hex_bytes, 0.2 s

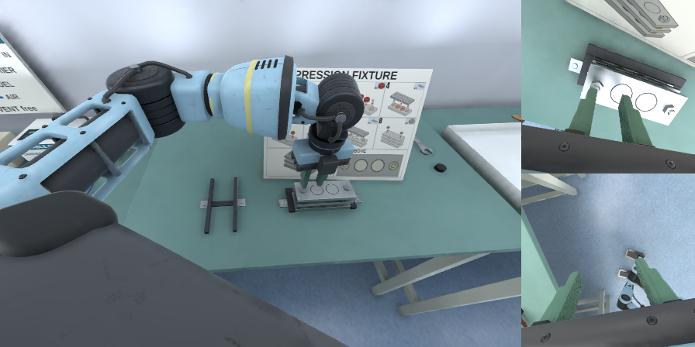R 434 302 -29, 1 100 1, 8 1 -100, 68. L 124 379 295, 0 100 0, 98 0 18, 29. Base. Head 25 50. Camera 474, 0 76 65, 100 0 0

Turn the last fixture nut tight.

8008008008008008006267C59907E48007FF430BC3800800800800800
